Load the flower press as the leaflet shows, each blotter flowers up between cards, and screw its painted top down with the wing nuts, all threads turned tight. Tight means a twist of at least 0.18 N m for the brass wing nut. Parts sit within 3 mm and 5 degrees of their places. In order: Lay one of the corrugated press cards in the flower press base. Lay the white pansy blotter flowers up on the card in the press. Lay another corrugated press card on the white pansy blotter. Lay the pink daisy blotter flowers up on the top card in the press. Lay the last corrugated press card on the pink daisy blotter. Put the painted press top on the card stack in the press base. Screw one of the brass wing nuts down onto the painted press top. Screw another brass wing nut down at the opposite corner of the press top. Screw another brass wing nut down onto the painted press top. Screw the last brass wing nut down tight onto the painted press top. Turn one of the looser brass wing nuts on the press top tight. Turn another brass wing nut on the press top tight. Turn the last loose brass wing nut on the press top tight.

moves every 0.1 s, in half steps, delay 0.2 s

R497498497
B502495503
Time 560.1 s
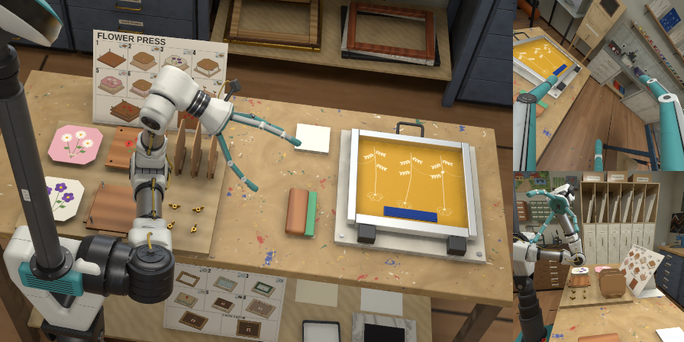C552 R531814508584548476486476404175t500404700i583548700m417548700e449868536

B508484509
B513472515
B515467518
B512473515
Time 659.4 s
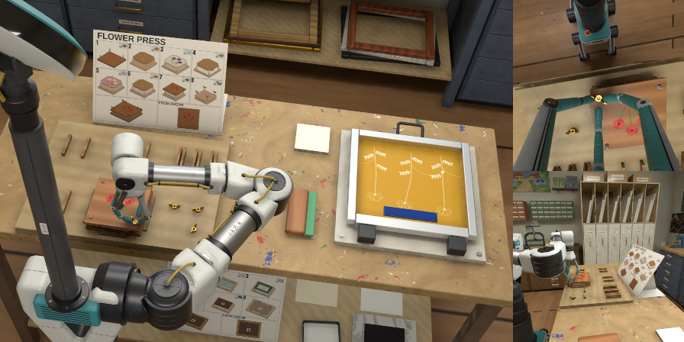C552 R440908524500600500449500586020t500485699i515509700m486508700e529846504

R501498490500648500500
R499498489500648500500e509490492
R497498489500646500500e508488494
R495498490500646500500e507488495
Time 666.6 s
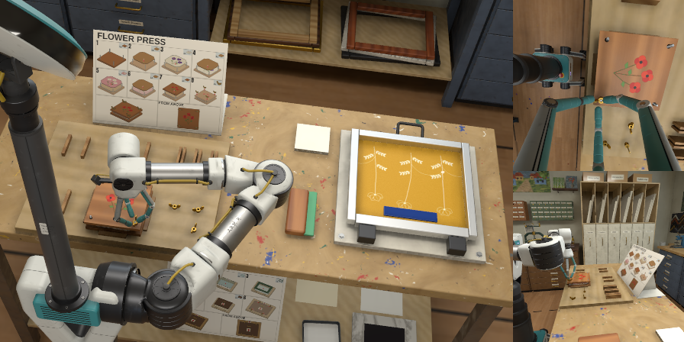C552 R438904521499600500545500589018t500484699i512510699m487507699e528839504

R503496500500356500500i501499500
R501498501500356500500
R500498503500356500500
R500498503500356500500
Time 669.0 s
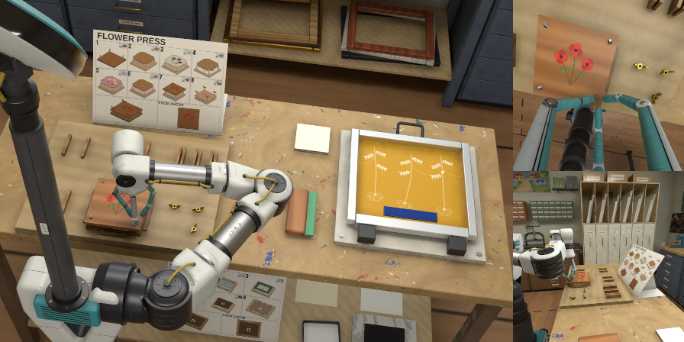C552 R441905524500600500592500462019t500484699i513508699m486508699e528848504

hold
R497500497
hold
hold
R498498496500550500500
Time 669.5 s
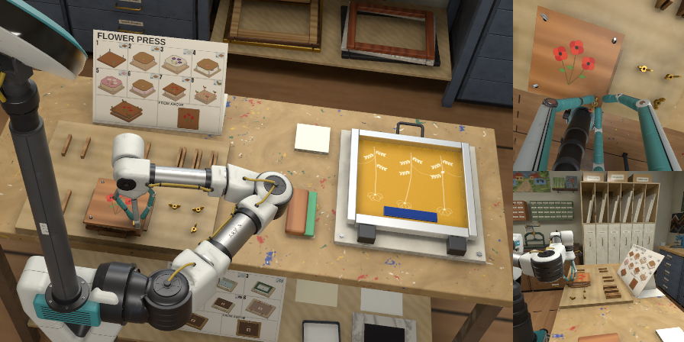C552 R441908524500600500593500464019t500484699i513508699m486508699e528851504

R500498492500598500500
R501498490501634499500e508490494
R499498489501646499500e508488494
R497498489501650499500t500501500m499499501e507488495
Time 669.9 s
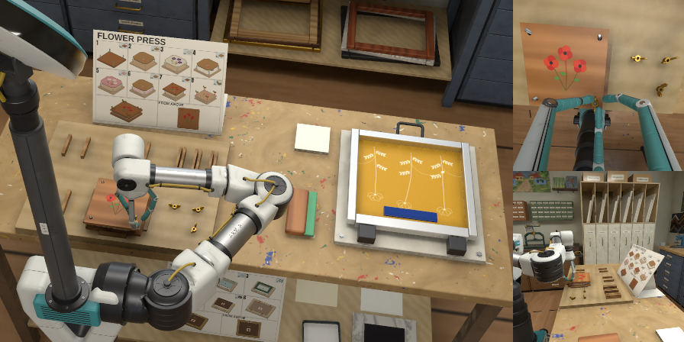C552 R441908523500600500577500436019t500484699i513508699m487508699e529851504

R495498490500650500500
R495498490500650500500t500502500
R492498491500650500500
R491498492500652500500m499498500
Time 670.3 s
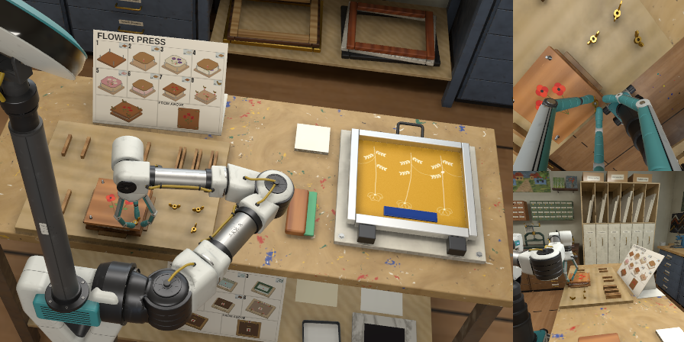C552 R441908522500600500503500400019t500483700i513508699m487509700e529849503

R488498495500652500500
R487498496500652500500e497490503
R489498498500652500500m499497500e495488503
R489498501500652500500e499488501
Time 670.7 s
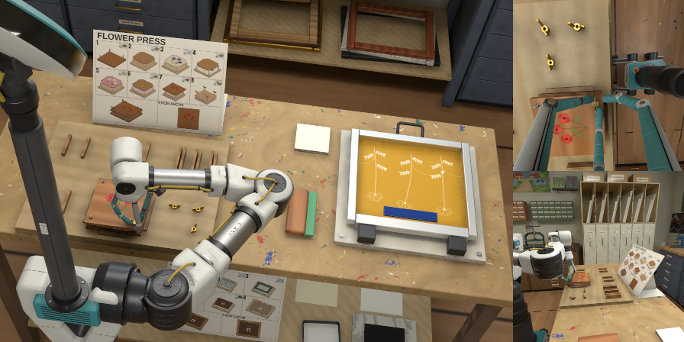C552 R439908521500600500419500441019t500484700i513508699m487509700e528848504

R489498503500650500500e499490501
R490498505500650500500
R492498506500652500500
R493498507500652500500m498497499
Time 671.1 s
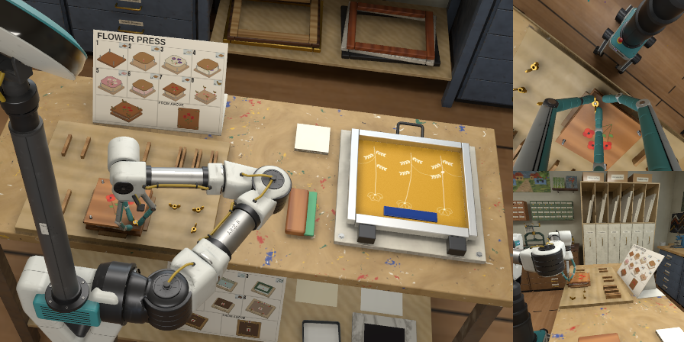C552 R438908521500600500401500512019t500484700i513508699m487509700e527846505

R496498507500652500500
R498498509500652500500
R500498508500650500500m498497500e508490494
R502498507500650500500
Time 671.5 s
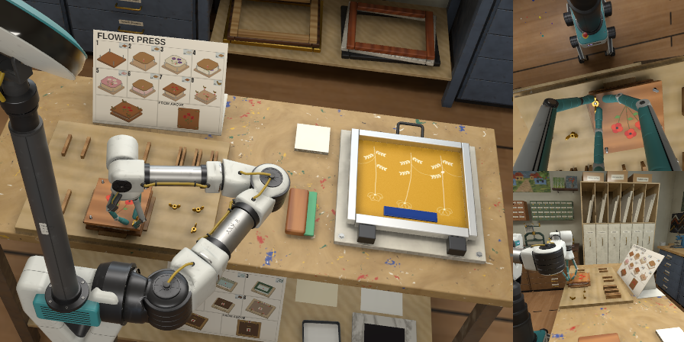C552 R437908523500600500454500589018t500484700i513508699m487508699e526845505

R503496505500650500500t500502499
R504498504500652500500
R506498502500652500500
R507498501501652499500
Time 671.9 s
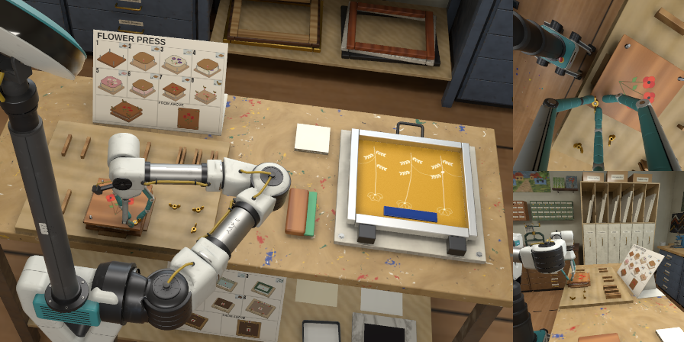C552 R438908524500600500526500596018t500485699i513508699m486508699e527843505

R507496498501638499500t500501500e509488492
R501494499501568499500m499497501
R497490497500486500500
R491480498500414500500
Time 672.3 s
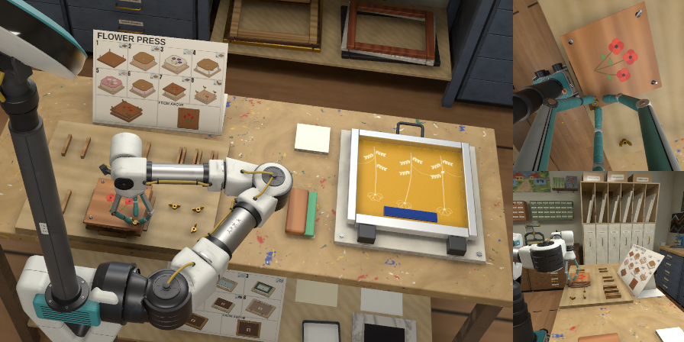C552 R439908524500600500589500546018t500484699i513508699m486507699e528842504

R490470496500374500500m499498500
R488470495500356500500t500499500m500500499
R491476492500348500500m501502499
R497486495500346500500
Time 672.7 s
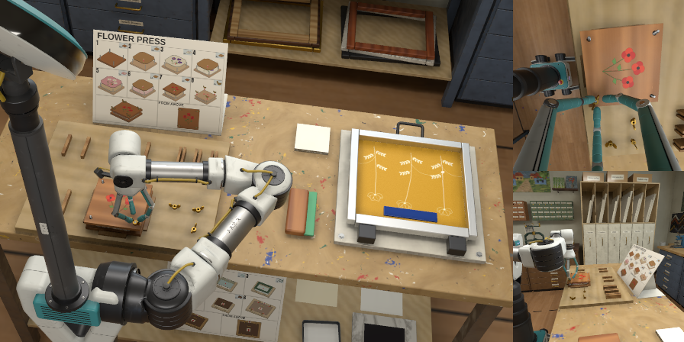C552 R438905524500600500560500580018t500486699i513508699m485505700e527841504

R504492496500346500500m501502500e508508494
R508496500500346500500
R507498504500346500500
R502504504500346500500
